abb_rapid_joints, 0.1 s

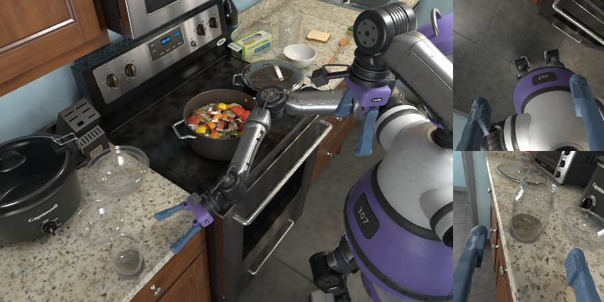R joints 82 21 -97 82 12 -41 83, 709 -20 78, 88 34 -34, 36 -93 -1, 100. L joints 156 13 -103 80 -27 105 -112, 306 38 447, 0 0 -100, 0 -100 0, 100. Torso joints 246. Camera 614 541 922, -8 -71 -70, -99 13 -1
T_ROB_R: MoveAbsJ [81.7,21.0,-96.6,82.2,12.2,-40.7,83.0], vmax, fine, tool0;
T_ROB_R: g_MoveTo 99.6;
T_ROB_L: MoveAbsJ [156.3,13.4,-103.0,80.3,-27.1,105.2,-111.7], vmax, fine, tool0;
T_ROB_L: g_MoveTo 100.0;
Set_torso [245.8];

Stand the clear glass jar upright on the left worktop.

Stop;
